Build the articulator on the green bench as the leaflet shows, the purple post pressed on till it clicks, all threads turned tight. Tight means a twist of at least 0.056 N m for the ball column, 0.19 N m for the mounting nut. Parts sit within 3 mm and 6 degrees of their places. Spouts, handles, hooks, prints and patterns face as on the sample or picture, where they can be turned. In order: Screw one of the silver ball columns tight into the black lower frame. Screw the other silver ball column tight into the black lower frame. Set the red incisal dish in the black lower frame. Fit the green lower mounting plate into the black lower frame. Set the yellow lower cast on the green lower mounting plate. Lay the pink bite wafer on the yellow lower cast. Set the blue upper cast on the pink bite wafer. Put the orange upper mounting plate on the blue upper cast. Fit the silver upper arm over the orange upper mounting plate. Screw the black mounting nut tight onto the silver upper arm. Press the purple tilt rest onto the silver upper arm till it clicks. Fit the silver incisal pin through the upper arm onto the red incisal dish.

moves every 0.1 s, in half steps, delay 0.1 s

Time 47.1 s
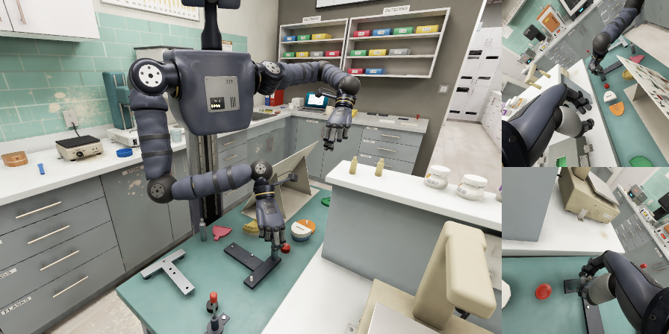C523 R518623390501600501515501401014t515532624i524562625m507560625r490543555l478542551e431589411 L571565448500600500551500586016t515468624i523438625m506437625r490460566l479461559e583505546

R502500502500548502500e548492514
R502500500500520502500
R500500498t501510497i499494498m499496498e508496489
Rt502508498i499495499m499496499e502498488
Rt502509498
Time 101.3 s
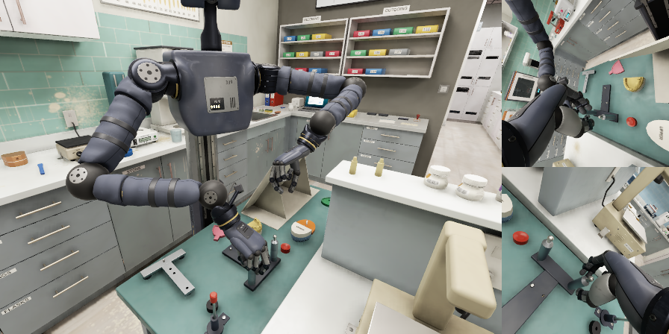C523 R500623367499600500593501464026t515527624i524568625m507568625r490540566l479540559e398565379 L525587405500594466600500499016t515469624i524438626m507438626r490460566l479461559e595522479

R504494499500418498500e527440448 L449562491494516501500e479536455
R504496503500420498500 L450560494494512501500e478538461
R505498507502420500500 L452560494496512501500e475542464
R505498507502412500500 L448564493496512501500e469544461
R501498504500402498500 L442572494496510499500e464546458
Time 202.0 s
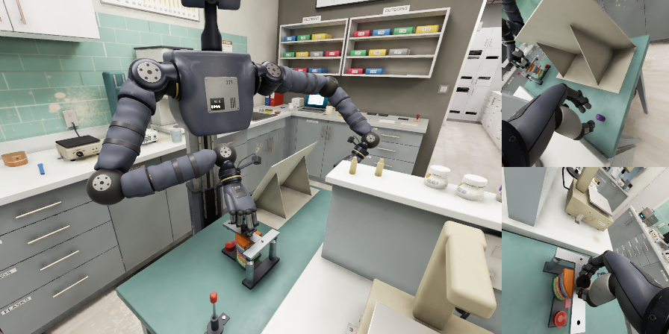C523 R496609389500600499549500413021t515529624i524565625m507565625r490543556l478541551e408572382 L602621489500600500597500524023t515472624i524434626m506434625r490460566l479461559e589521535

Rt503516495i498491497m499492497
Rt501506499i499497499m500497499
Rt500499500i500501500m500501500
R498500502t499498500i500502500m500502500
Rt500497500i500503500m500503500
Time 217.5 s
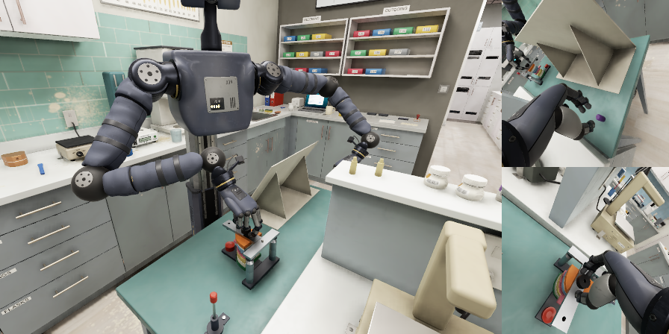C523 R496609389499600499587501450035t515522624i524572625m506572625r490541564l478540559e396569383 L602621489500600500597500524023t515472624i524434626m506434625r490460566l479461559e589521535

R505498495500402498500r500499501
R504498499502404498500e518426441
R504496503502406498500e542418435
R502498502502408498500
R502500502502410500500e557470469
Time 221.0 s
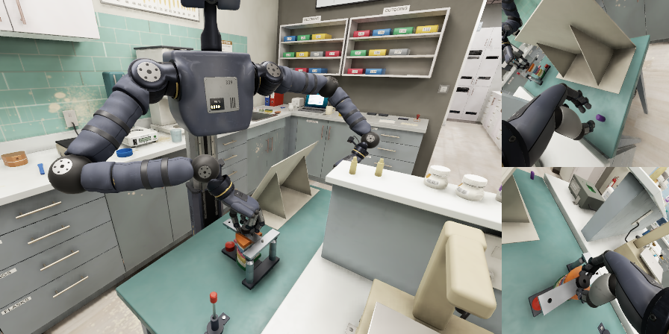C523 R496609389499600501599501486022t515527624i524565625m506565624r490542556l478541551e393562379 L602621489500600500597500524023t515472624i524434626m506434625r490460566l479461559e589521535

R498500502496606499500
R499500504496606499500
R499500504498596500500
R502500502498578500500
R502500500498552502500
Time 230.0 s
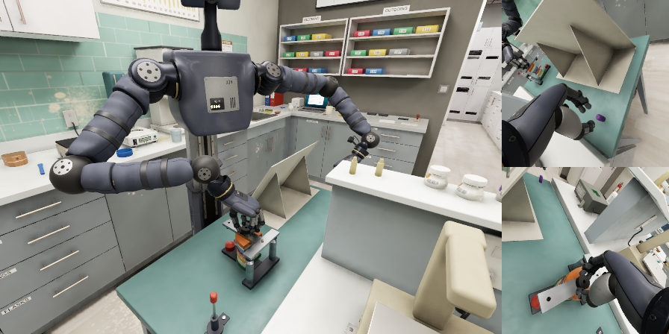C523 R496609389499600500600501493022t515528624i524565625m506564625r490540561l479540556e393561378 L602621489500600500597500524023t515472624i524434626m506434625r490460566l479461559e589521535

R498498500498600500500
R498500502498602500500t502514496i499494499m499492497r500501497l500500498
R499500504498602500500
R499500504498594502500r500501498l500501498
R500502502500578502500e572544556
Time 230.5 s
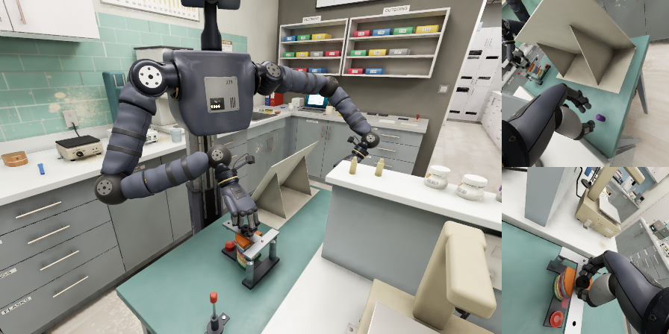C523 R496609389501600500555500416022t515528624i524565625m506564625r490541558l479539553e402581397 L602621489500600500597500524023t515472624i524434626m506434625r490460566l479461559e589521535

R502502500500554502500
R502500500500526502500t501511497m500494497r500501499l500501499
R500500500t501509498i499495499m500494498
Rm500495498r499501499l500501499
Rr499501499
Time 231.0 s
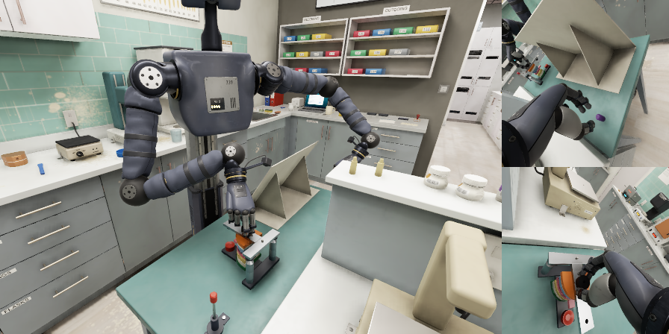C523 R496609389500600500525500403022t515527624i524565625m506564625r490542556l478541551e413587405 L602621489500600500597500524023t515472624i524434626m506434625r490460566l479461559e589521535

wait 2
Rt500505499i500498499m500497499
Rt500501500i500499500m500499500
Rt500499500i500501500m500501500
Rt500498500i500503500m500503500
Rt500496500i500504500m500504500
Rt500495500i500505500m500506500r500499502l500499501
Rt500497500r500499504l500499503
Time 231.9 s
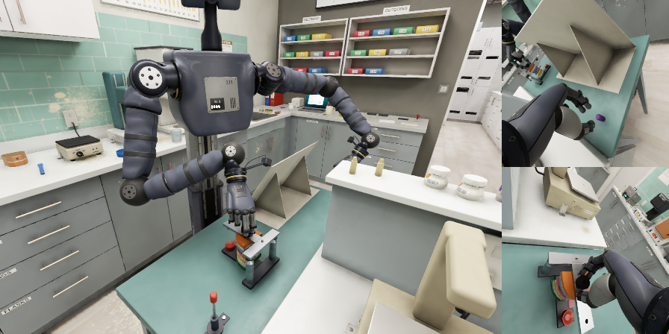C523 R496609389500600500525500403030t515524624i524569625m506568625r490543556l478542551e414587405 L602621489500600500597500524023t515472624i524434626m506434625r490460566l479461559e589521535

Rr501497504l501498506
Rr500499506l501500504
Rr500499503l501500502
R500500498m501500500r500500502l500500502
Rr500500502
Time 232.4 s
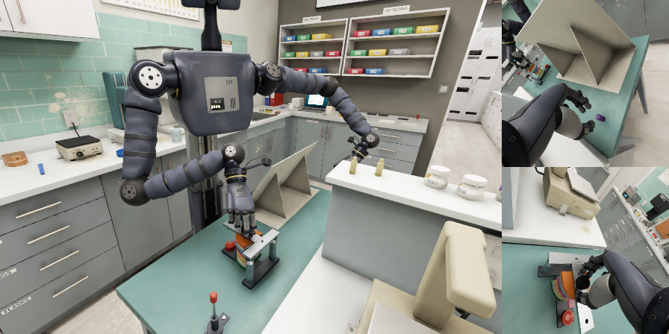C523 R496609389500600500525500403035t515521624i524572625m506572625r490540562l478540556e414587405 L602621489500600500597500524023t515472624i524434626m506434625r490460566l479461559e589521535

R500498500500488500500
R498496502500462500500r500500502l500500502
R498496500500432500500r500500502
R496496499500406500500r500500502l501500501e419442426
R496496497500392498500l501499501
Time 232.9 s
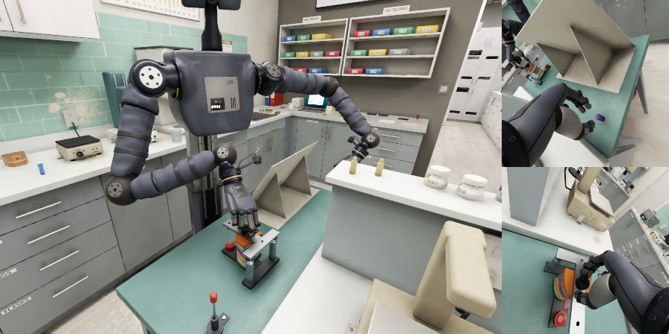C523 R496609389499600500558500418035t515521624i524572625m507571625r490540565l478540559e407584400 L603621489500600500597500524023t515472624i524434626m506434625r490460566l479461559e589521535

R497498495502388498500
R501496496502390498500
R505496495500396498500
R507496497500402498500e508426432
R504498499502404498500
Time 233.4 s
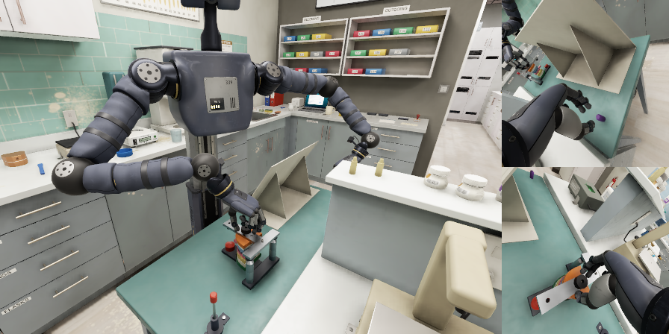C523 R496608388500600499600500504035t515521624i524572625m507571625r490540566l479539560e393563379 L602621489500600500597500524023t515472624i524434626m506434625r490460566l479461559e589521535

R502498500502402500500
R501500504502398500500
R499500504502396500500t500502500i500498500m500498500
R499500504502406498500t500511500i500490500m500495500
R500502500502420498500i500490500m500495500
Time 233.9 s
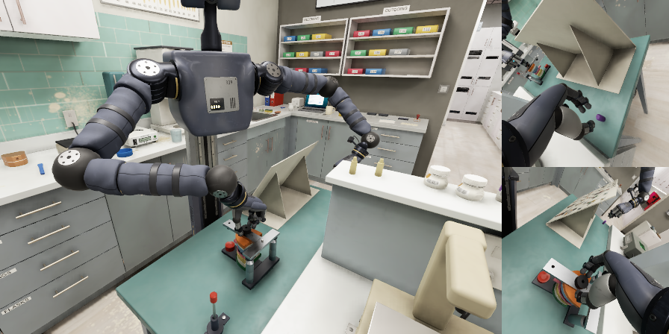C523 R496608389500600500557500582033t515523624i524570625m507570625r490540566l479539560e405553368 L602621489500600500597500524023t515472624i524434626m506434625r490460566l479461559e589521535

R498504500500448500500t500505500i500494500m500494500
Rt500499500i499500500m500494500
R496504499t500505499i499496499m500498499
R496506497t502520494i498489497m499493497r500500498l500500498
R498508498t503533487i498483494m499487494r500500497
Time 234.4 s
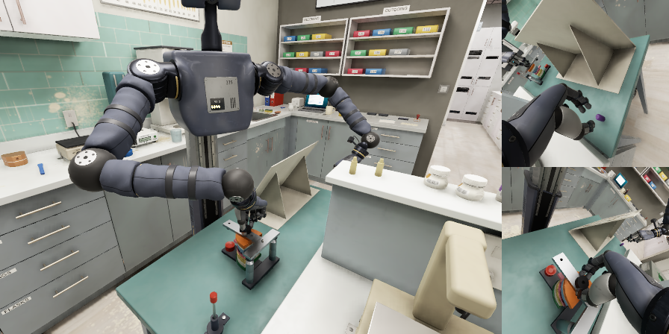C523 R496609389501600500529500596023t515527625i524565626m507565626r490540566l479539560e415553366 L602621489500600500597500524023t515472624i524434626m506434625r490460566l479461559e589521535

R500508498t504537483i497480492m499483492r500500497l501500497
R500508500500514502500t504536484r500500497
R500508500500532502500i496480493r500500497l501501497
R498506500500552500500i496481493r500500497
R498506500500568500500t505534486i496482494m500485494r500500497l500500498
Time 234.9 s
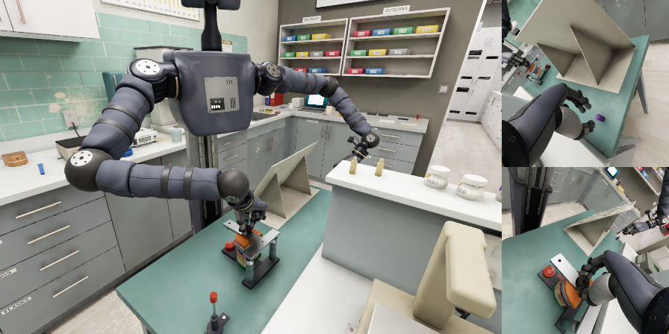C523 R496609389500600500544500590019t514530624i525564625m506565625r490540561l479540555e412553367 L602621489500600500597500524023t515472624i524434626m506434625r490460566l479461559e589521535

R500506500500568500500t505531487i496483494m500486494r500501497l500500498
R500506500500556500500t505529488i497484494l500500498
R498508500500536500500t505528489i497485495m499487495r500501498l500501498e472496506
Rt505527490
Rm500488495r499501499l500501499
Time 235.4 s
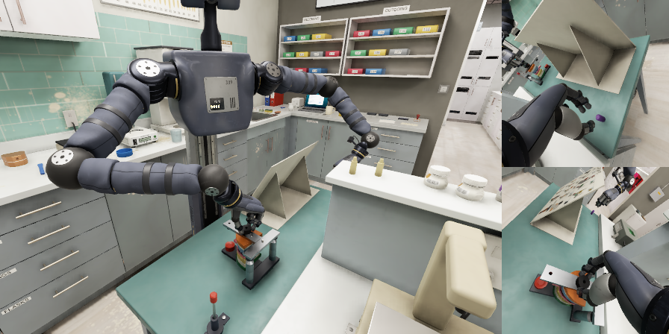C523 R496609389500600500579500561020t514530624i524564625m506565625r490541558l479540552e401554369 L602621489500600500597500524023t515472624i524434626m506434625r490460566l479461559e589521535

R500508498500502500500m500488495l500501499
hold
Rt505528489r500501499
hold
Rt505530488i498483494m500486494r500502499
Rt505531487
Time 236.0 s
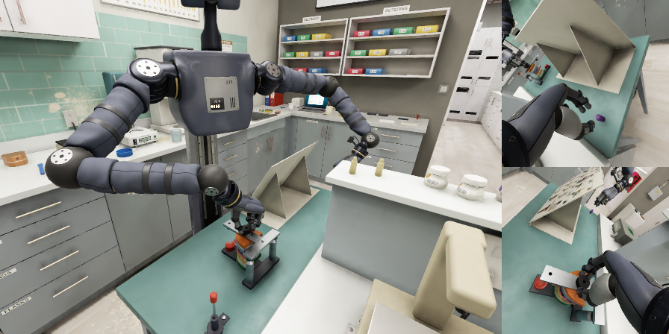C523 R496609389501600500580499560020t514529624i524564626m506565625r490542556l478541551e400553369 L602621489500600500597500524023t515472624i524434626m506434625r490460566l479461559e589521535

R498506498500514500500i497483494
R498506500500534500500
R498506500500554502500t505530488
R498504500500568502500
R498504500500566500500
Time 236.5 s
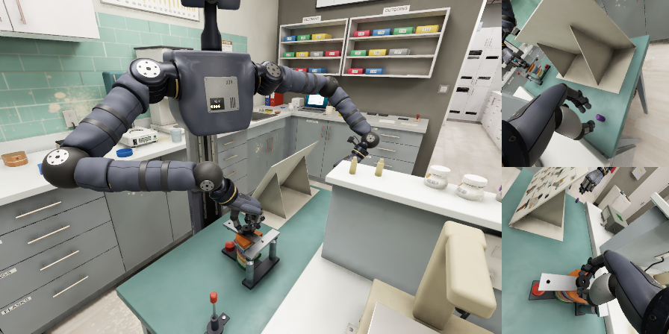C523 R496609389500600500594500535019t513530624i525563625m506565625r490543556l478541551e397554371 L602621489500600500597500524023t515472624i524434626m506434625r490460566l479461559e589521535

R498506498500556500500
R498506498500536500500t508529489
R498506498498516500500
hold
hold
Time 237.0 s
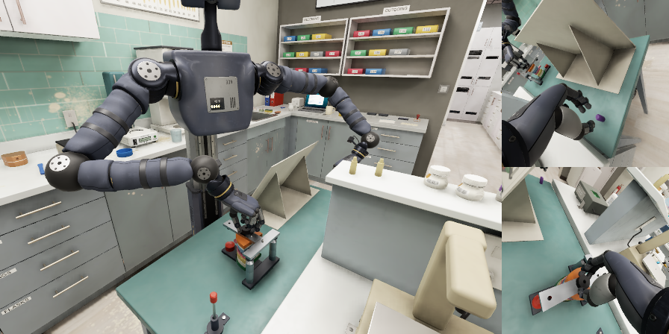C523 R496609389501600500600499503019t512530624i525563625m506565625r490543556l478541551e393559376 L602621490500600500597500524023t515472624i524434626m506434625r490460566l479461559e589521535

Rt510528490i496484495m499487495
hold
hold
R496506497500520500500
R497506495500540500500t510527490i497484494
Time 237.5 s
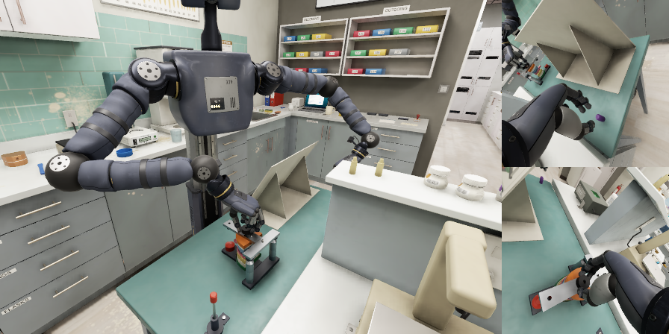C523 R496609389501600499600499501019t513530624i525563626m505565625r490543556l478541551e393559376 L602621489500600500597500524023t515472624i524434626m506434625r490460566l479461559e589521535

R496506497500556500500
R496506497500566502500t510526491m500488496
R498506498500562502500i496485495
R498506498500550500500
R496508497500530500500t512525491
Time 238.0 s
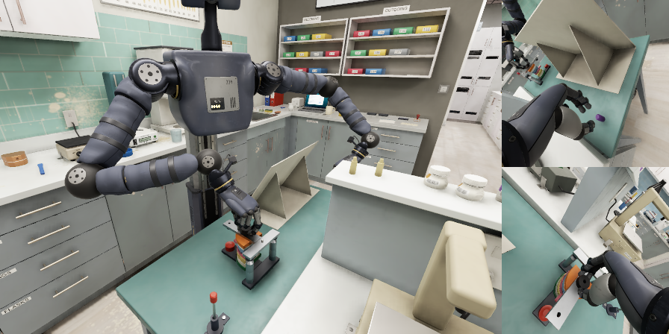C523 R496609390500600500589500454019t511530624i526563626m505565625r490543556l478541551e394569385 L602621490500600500597500524023t515472624i524434626m506434625r490460566l479461559e589521535

R496508497
Rt514524492m500489496
hold
hold
R496508497500514502500t515523492
R496508497500526502500
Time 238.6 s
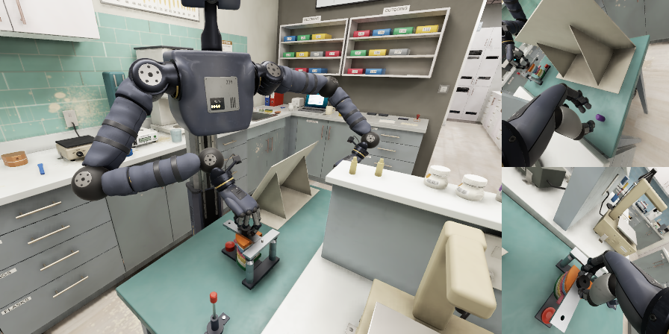C523 R496609390501600500585499447019t511530624i526563626m505565625r490543556l478541551e396572387 L602621489500600500597500524023t515472624i524434626m506434625r490460566l479461559e589521535

R495506497502532500500
R495506497502530500500t516524491
R496508497500520502500
hold
Ri495484494m500489495
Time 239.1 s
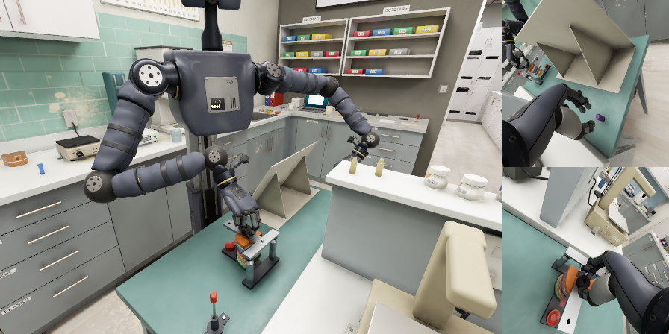C523 R496609390500600500573500432019t511530624i526563626m506565625r490543556l478541551e399576391 L603621489500600500597500524023t515472624i524434626m506434625r490460566l479461559e589521535

hold
hold
R495506497500512500500t516527489m500488495
R493506496500518500500t517529488i496482493m500487495
R495506497500520500500t518530488i496481493
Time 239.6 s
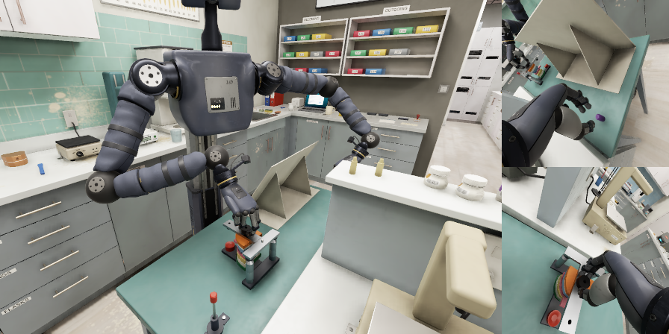C523 R496609390501600499570499429020t511530624i525564626m506565625r490543556l478541551e400577392 L603621489500600500597500524023t515472624i524434626m506434625r490460566l479461559e589521535

R496506499502518500500i496479492
hold
R498506500500508502500
hold
R496506499500504500500t516528488i496480492
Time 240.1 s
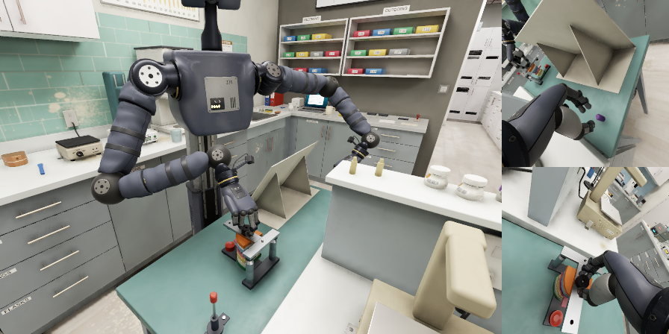C523 R496609389500600500564500423019t513530624i524564626m506564624r490543556l478541551e402579394 L602621489500600500597500524023t515472624i524434626m506434625r490460566l479461559e589521535

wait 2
Rt513522493i497485495m499491497
Rt505507499i499495499m500497499
Rt500499500i500501500m500501500
Rt500498500i500502500m500502500
Rt501497500i500503500m500503500
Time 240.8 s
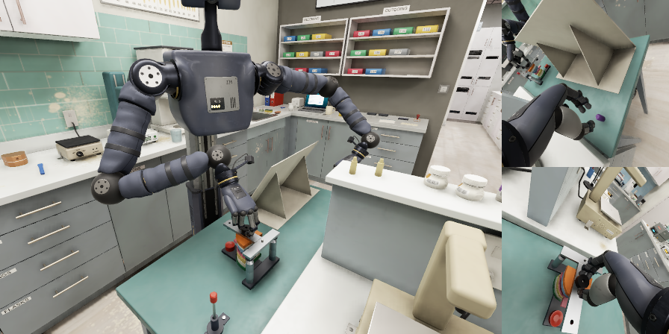C523 R496609389500600500563500423021t512529624i525566626m506565625r490543556l478541551e402579394 L602621489500600500597500524023t515472624i524434626m506434625r490460566l479461559e589521535

Rt501496500i500503500m500504500
Rt502491500i499509499m500509500r500498503l500500503
Ri499510499m500506500r500499503l500499503
Rt502494500i499508499r500498506l501498506
Rt502496500i500502500r500499503l500499503
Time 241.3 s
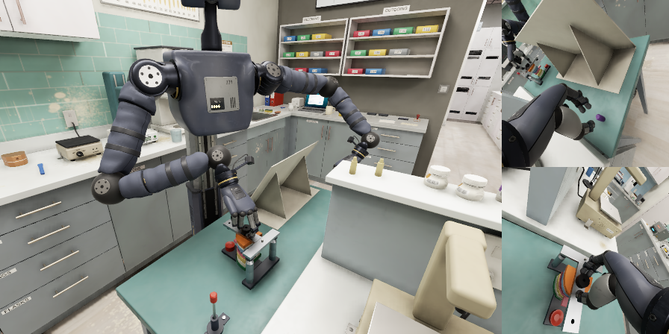C523 R495610389500600500563500422038t514522624i524574625m506574625r490542558l478541553e402579395 L602621489500600500597500524023t515472624i524434626m506434625r490460566l479461559e589521535

Ri500498501l500500503
Rt501497501r500500502l500500502
Rt500504500i500499500m500499500r500499504l501499503
Rt500512498i499497499m500496499r500500502l501500500
R500502500t501517497i499494499m500493499r500500497l501501497
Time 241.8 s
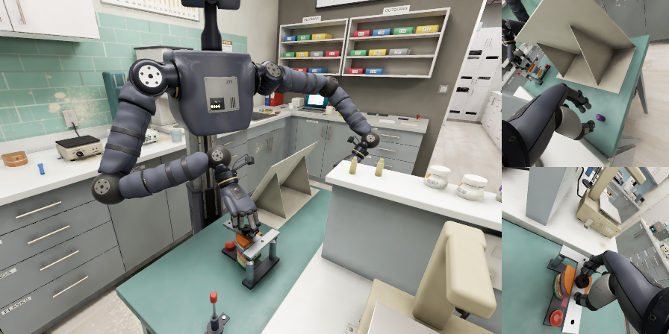C523 R495610389500600500562500422042t515518624i524576626m506574625r490541564l478539558e402579395 L602621489500600500597500524023t515472624i524434626m506434625r490460566l479461559e589521535

Rt501511498m500495499r500500497l501500497
R500498500t499491502i501501501m500504502r500500502l500500502 L500500498
R500488500t500487502m500506502r500501503l500499503 L513504484
R500476498t500488502m500505501r500500502e509494488 L527510467
R502466498t500496500i500501500r500500502 L543516450
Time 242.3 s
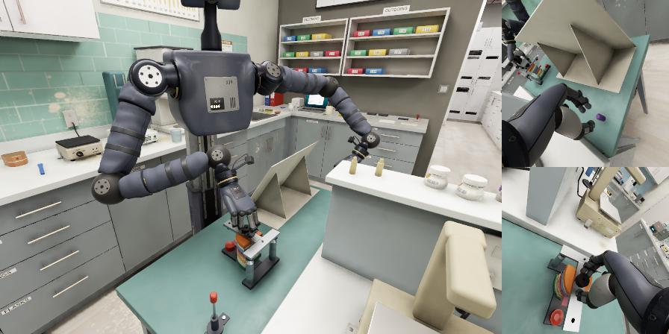C523 R495609390500600500562500422036t515522624i524574626m506572626r490541564l479539559e402579395 L603621488500600500597500524023t515472624i524434626m506434625r490460566l479461559e589522534

R501460496500496500500t500501500l500500501 L548520445e517540438
R492460488500482500500r500500501 L525516466
R479466473500466500500t500506500i500495500m500496500 L496508499
R461478451500454500500t500506500i500494500m500495500 L469502532
R447490432500450500500t500505500i500494500m500495500 L453494549498500500500
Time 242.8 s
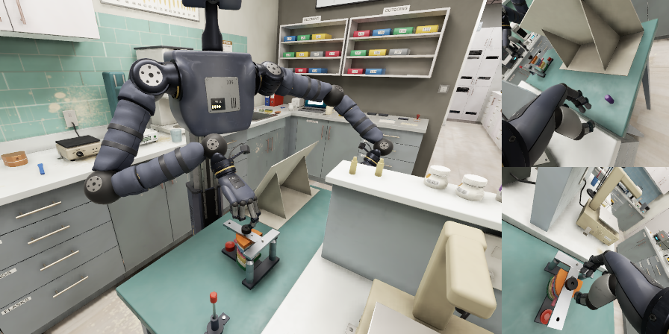C523 R494600386500600499572500431038t515520625i524573626m506573625r490541566l478539560e399574388 L611625479500600501597500524023t515472624i524434626m506434625r490460566l479461559e592529525

R442496414500452500500t500505500i500495500m500495500 L455498550
R444500405502456500500t500505499i500497499m500497499l501500499 L466506536
R449502402502462498500t501516496i499492498m500492498r500500498l501500498 L482516519
R451502402500464498500t500504499i500497499m500498499r500499500l501500500 L494522507
R449504402500466500500t500509498i499495499m500495499r500500498l500500498 L500516502
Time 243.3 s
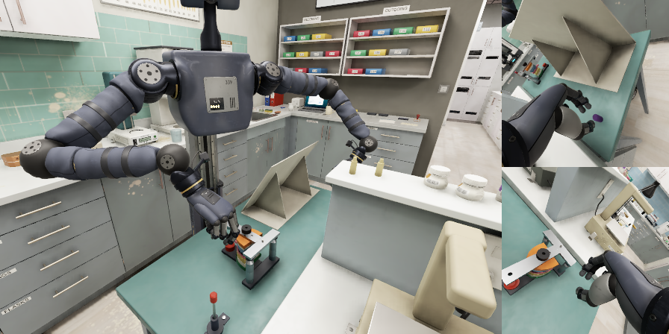C523 R479598364500600500594500467018t516531623i524564625m506565624r490541565l479539559e377550379 L601626489500600500597500524023t515472624i524434626m506434625r490460566l479461559e590524533

R448504405500468500500t499492502i500504501m500503501r500500501l500500501
R454502419500470498500
R463502433500476498500 L498500500
R475502454500484500500
R485502472500490500500
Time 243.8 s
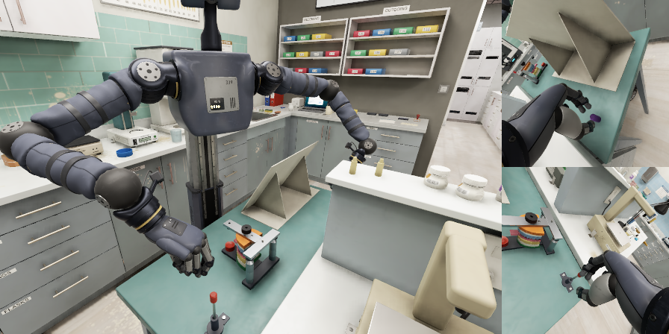C523 R467599341501600500600499494022t515528624i523565625m506565625r490540566l479539560e373541377 L601628490500600500597500524023t515472624i524434626m506434625r490460566l479461559e590525533

R494502489500494500500
R498500498
hold
R498500500
hold
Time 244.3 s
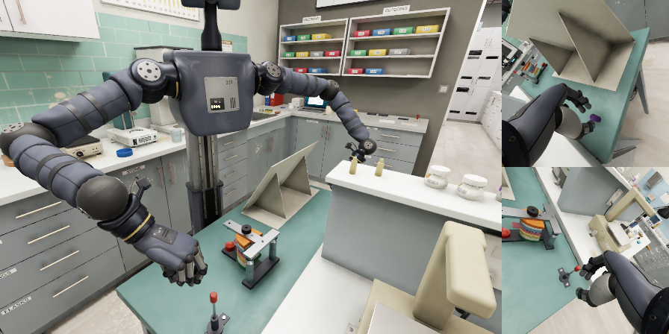C523 R465599337501600500600499499023t515528624i523566625m506566625r490540566l479539560e374541376 L601628490500600500597500524023t515472624i524434626m506434625r490460566l479461559e590525533

hold
hold
L502516500500498498500
L502530500
L500536500
L500530500
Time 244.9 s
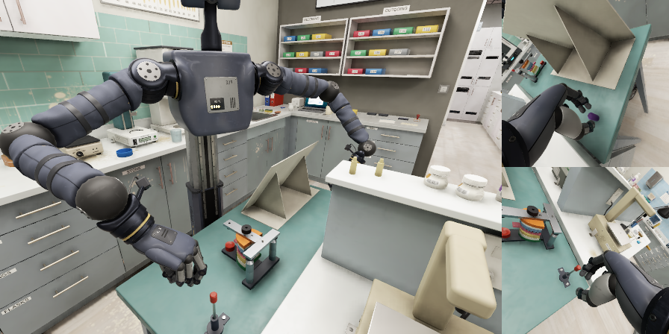C523 R464599337501600500600499499023t515528624i523566625m506566625r490540566l479539560e374541376 L601632490501600500597499525023t515472624i524434626m506434625r490460566l479461559e590527531

L500518500
L500506500
hold
Lt500496500i500506499m500504500
Lm500505500
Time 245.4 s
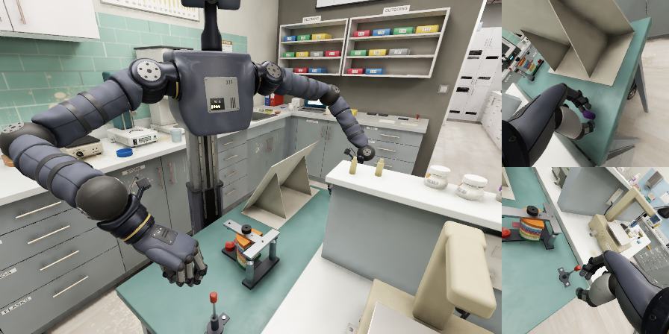C523 R464599337501600500600499499023t515528624i523566625m506566625r490540566l479539560e374541376 L601636490500600500597500525023t515472624i524434626m506434625r490460566l479461559e590530530

Lt500496500i500506500m500505500
Lt500497500i500504500m500505500
Lt500497500i500504500m500505500
Lt500497500i500505500m500505500
Lt500501500i499500500m500503500
